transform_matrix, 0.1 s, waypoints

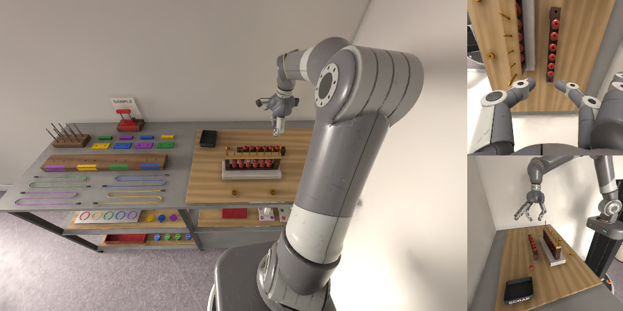R 612 -138 235, 6 -1 -100, 99 -14 6, 37, tips 0 -31 176, 30 125 157, 0 29 178, -30 125 157. Base. Camera 16 145 774, 65 -10 -76, -15 -99 0
matrix: 0.138 0.988 0.062 0.612 0.990 -0.138 -0.010 -0.138 -0.001 0.063 -0.998 0.235; gripper: 0.037; thumb: 0.000 -0.031 0.176; index: 0.030 0.125 0.157; middle: 0.000 0.029 0.178; ring: -0.030 0.125 0.157
base: 0.000 0.000 0.000

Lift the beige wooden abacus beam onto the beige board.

matrix: 0.134 0.989 0.057 0.609 0.991 -0.134 -0.004 -0.132 0.003 0.057 -0.998 0.242; gripper: 0.036; thumb: 0.000 -0.030 0.175; middle: 0.000 0.028 0.178
